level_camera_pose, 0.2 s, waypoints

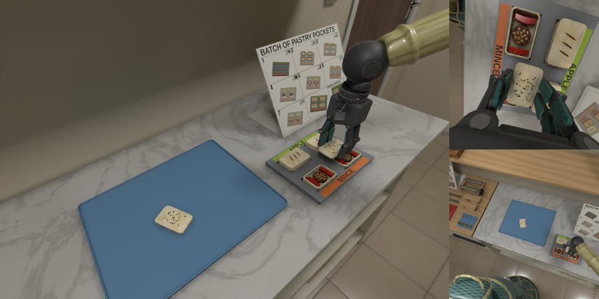R 289 430 507, -2 100 1, -56 -1 83, 52. Base. Camera 499, -4 65 76, 100 6 0
R572608377498600501444499583052 B500500500

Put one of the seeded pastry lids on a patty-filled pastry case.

R581610377499600501441499581051
